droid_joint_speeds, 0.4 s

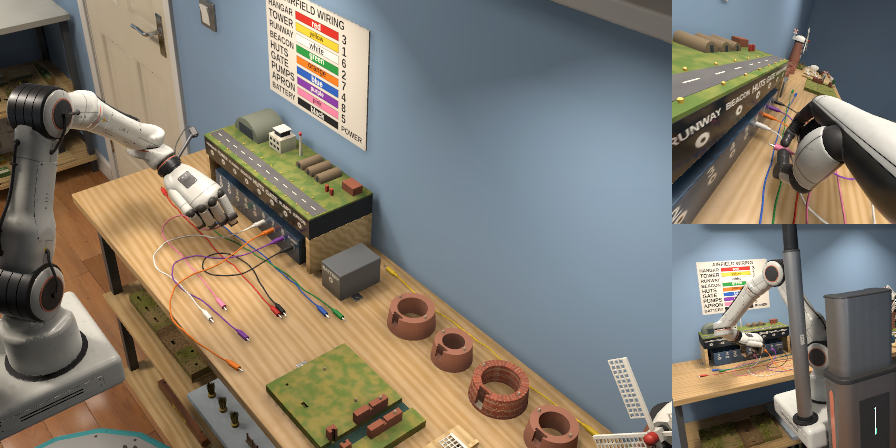R joints -36 22 109 -77 88 132, 586 158 43, 36 -18 -91, 1 -98 20, 0, tips 24 52 154, 27 77 157, 9 64 89, -14 61 80, -31 59 73. Torso joints 408. Base. Camera -134 -1266 1181, 48 65 -59, 80 -60 0

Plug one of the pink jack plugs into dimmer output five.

[0.01, 0.06, -0.04, -0.02, 0.02, 0.02, 1.00, 0.000, -0.007, 0.001, -0.003, 0.007, 0.004, 0.000, 0.000, 0.000, 0.000, 0.000, 0.000, 0.000, 0.000, 0.000, 0.000, 0.000, 0.000, 0.000]
